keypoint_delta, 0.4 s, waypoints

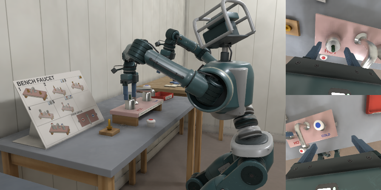R 117 185 1611, -24 96 12, 45 0 89, 110. L -67 298 1403, 1 100 0, 44 0 90, 72. Base. Camera 434, 0 20 98, 100 0 0

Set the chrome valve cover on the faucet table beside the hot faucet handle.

R500500500 L501533500482500464516500536 B500500500
